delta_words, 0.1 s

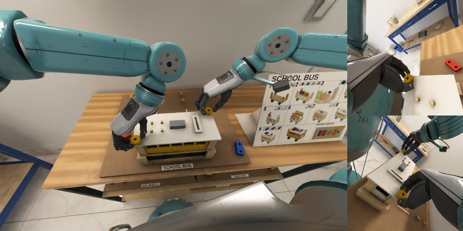R 124 296 274, -3 100 -1, -100 -3 -7, 25, tips 11 26 125, 23 65 125, 6 67 125. L -110 297 162, -2 100 -2, 75 3 66, 25, tips 14 -26 125, 24 -66 126, 6 -66 126. Base. Head -16 50. Camera 484, 0 77 64, 100 0 0

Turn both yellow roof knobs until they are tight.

R up 1 open 13t502493500i500508500m500506500 L up 1 open 13t501506499i500493499m500492499 B500500500 E501500
